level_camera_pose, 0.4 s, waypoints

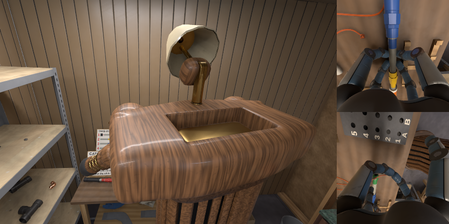R 160 1021 980, 6 100 -6, -51 -2 -86, 0, tips 0 -8 163, 115 0 177, 0 8 163, -116 0 177. L -199 1103 1032, 0 100 0, 71 0 -71, 29, tips 0 24 179, 24 -1 178, 1 -24 178, -25 0 178. Base. Camera 1127, 2 39 92, 100 -5 0
R540755495506600494449498414000t500500500i500500500m500500500r500500500 L450776508500600500571500429029t500500500i500500500m500500500r500500500 B500500500

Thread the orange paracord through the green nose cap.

R545736489507598481445488417000t500504497m500493495 L450776508500600500571500429014t501490495i488508495m493511494r513494493
